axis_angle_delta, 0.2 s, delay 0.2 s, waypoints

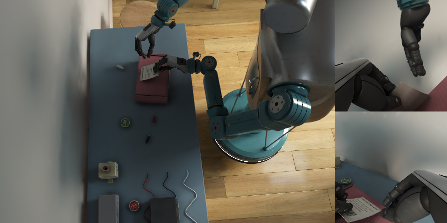R 604 -75 126, -8 57 -82, 95 29 11, 3, tips 15 38 124, 21 56 125, 4 56 125. L 551 -13 125, 80 17 -57, -58 -1 -81, 0, tips 15 -38 124, 21 -49 125, 4 -50 124. Base. Camera 434 581 1221, 4 -34 -94, -99 -10 -1

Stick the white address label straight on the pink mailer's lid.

right position: -0.5 3.9 -1.0; rotation: 0.11 0.97 -0.22 0.1; gripper: 0.3; thumb: 0.0 0.0 0.1; index: 0.0 0.0 0.0; middle: 0.0 0.0 0.0
left position: -0.9 0.0 -3.0; rotation: -0.06 1.00 0.01 9.5; thumb: 0.1 -0.9 -0.3; index: -0.1 0.7 -0.2; middle: 0.0 0.3 -0.1
base: 0.0 0.0 0.0
